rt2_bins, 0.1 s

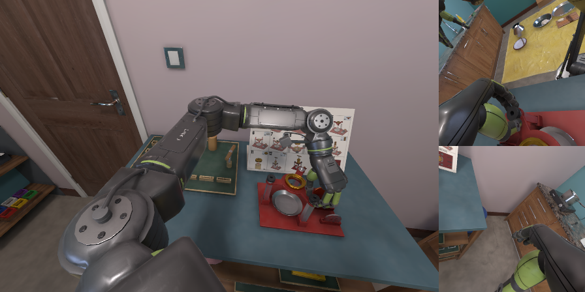R 422 -295 251, 0 0 -100, 100 0 0, 96, tips 15 -12 123, 21 106 124, 4 106 125, -13 107 122, -28 104 102. L 475 116 150, 1 0 -100, 34 94 1, 18, tips 15 -30 124, 23 -63 125, 5 -64 125, -10 -44 55, -22 -42 50. Base. Head 51 38. Camera 76 66 573, 50 61 -62, 77 -63 0

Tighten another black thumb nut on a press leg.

0 128 128 128 128 128 128 0 128 128 128 128 128 128 128 128 128 128 128 128 128 128 128 128 128 128 128 129 84 246 128 128 128 128 128 128 128 128 128 128 128 128 128 128 128 128 128 128 128 128
